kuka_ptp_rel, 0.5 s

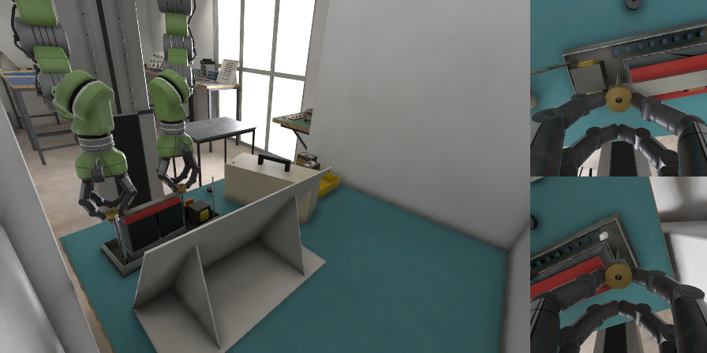R joints 3 -12 44 72 132 131 -122, 470 -221 139, 0 0 -100, -33 -94 0, 20, tips 19 -18 146, 18 18 146, -18 5 142, -18 -5 142. L joints -33 -2 47 54 138 123 -108, 457 -45 139, 0 0 -100, -16 -99 0, 20, tips 19 18 146, 18 -18 146, -18 -5 141, -18 5 141. Torso joints 835. Base. Camera 1054 -349 494, -59 67 -45, 72 69 7

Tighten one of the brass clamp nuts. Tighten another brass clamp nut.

R: PTP_REL {A1 -1.73, A2 5.47, A3 -7.13, A4 2.58, A5 -1.91, A6 2.12, A7 48.38}
R: GRIP(5.5)
R: SET_thumb({thumb_x 0.2, thumb_y -5.4, thumb_z 3.2})
R: SET_index({index_x 0.0, index_y 6.9, index_z 6.3})
R: SET_middle({middle_x 0.0, middle_y 7.1, middle_z 4.5})
R: SET_ring({ring_x 0.0, ring_y -6.2, ring_z 4.5})
L: PTP_REL {A1 1.85, A2 -1.42, A3 5.30, A4 -5.80, A5 1.73, A6 -3.03, A7 -48.47}
L: GRIP(5.2)
L: SET_thumb({thumb_x -0.7, thumb_y 2.9, thumb_z 4.0})
L: SET_index({index_x 0.0, index_y -3.1, index_z 4.0})
L: SET_middle({middle_x 0.0, middle_y -2.9, middle_z 4.4})
L: SET_ring({ring_x 0.0, ring_y 4.1, ring_z 4.8})
